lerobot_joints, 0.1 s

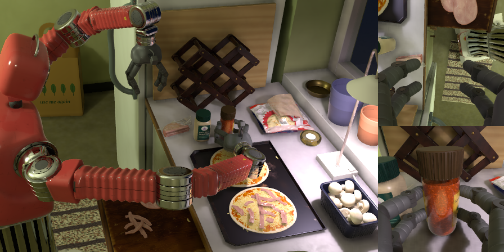R joints 113 48 -121 64 19 57 165, 721 -230 954, 34 93 -13, 94 -35 0, 41, tips 18 -28 146, 18 29 145, -18 28 145, -18 -27 146. L joints 135 -3 -80 61 -59 107 -121, 467 -107 1134, -2 -10 -99, -97 25 0, 57, tips 18 37 146, 18 -36 147, -18 -36 147, -18 36 146. Torso joints 269. Camera -216 -1250 1966, 48 64 -59, 82 -57 5
{"right_j1.pos": 112.6, "right_j2.pos": 47.7, "right_j3.pos": -121.4, "right_j4.pos": 64.5, "right_j5.pos": 19.2, "right_j6.pos": 57.0, "right_j7.pos": 164.8, "right_grip.pos": 33, "right_thumb_x.pos": 18.5, "right_thumb_y.pos": -27.8, "right_thumb_z.pos": 146.0, "right_index_x.pos": 18.4, "right_index_y.pos": 29.3, "right_index_z.pos": 145.4, "right_middle_x.pos": -18.4, "right_middle_y.pos": 27.7, "right_middle_z.pos": 145.3, "right_ring_x.pos": -18.4, "right_ring_y.pos": -26.6, "right_ring_z.pos": 146.1, "left_j1.pos": 135.2, "left_j2.pos": -3.2, "left_j3.pos": -80.2, "left_j4.pos": 60.9, "left_j5.pos": -58.8, "left_j6.pos": 106.7, "left_j7.pos": -121.1, "left_grip.pos": 45, "left_thumb_x.pos": 18.3, "left_thumb_y.pos": 36.7, "left_thumb_z.pos": 146.3, "left_index_x.pos": 18.4, "left_index_y.pos": -36.0, "left_index_z.pos": 146.7, "left_middle_x.pos": -18.4, "left_middle_y.pos": -36.2, "left_middle_z.pos": 146.7, "left_ring_x.pos": -18.4, "left_ring_y.pos": 36.0, "left_ring_z.pos": 146.5, "t1.pos": 269.1}

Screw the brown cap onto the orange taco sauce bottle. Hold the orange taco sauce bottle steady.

{"right_j1.pos": 112.7, "right_j2.pos": 47.7, "right_j3.pos": -121.6, "right_j4.pos": 64.5, "right_j5.pos": 19.0, "right_j6.pos": 56.9, "right_j7.pos": 164.9, "right_grip.pos": 28, "right_thumb_x.pos": 18.0, "right_thumb_y.pos": -28.3, "right_thumb_z.pos": 146.0, "right_index_x.pos": 18.4, "right_index_y.pos": 28.9, "right_index_z.pos": 146.0, "right_middle_x.pos": -18.4, "right_middle_y.pos": 27.2, "right_middle_z.pos": 145.9, "right_ring_x.pos": -18.4, "right_ring_y.pos": -26.6, "right_ring_z.pos": 147.0, "left_j1.pos": 135.2, "left_j2.pos": -3.3, "left_j3.pos": -80.2, "left_j4.pos": 60.8, "left_j5.pos": -58.8, "left_j6.pos": 106.7, "left_j7.pos": -121.1, "left_grip.pos": 45, "left_thumb_x.pos": 18.3, "left_thumb_y.pos": 36.5, "left_thumb_z.pos": 146.3, "left_index_x.pos": 18.4, "left_index_y.pos": -36.2, "left_index_z.pos": 146.7, "left_middle_x.pos": -18.4, "left_middle_y.pos": -36.1, "left_middle_z.pos": 146.7, "left_ring_x.pos": -18.4, "left_ring_y.pos": 36.5, "left_ring_z.pos": 146.8, "t1.pos": 269.0}
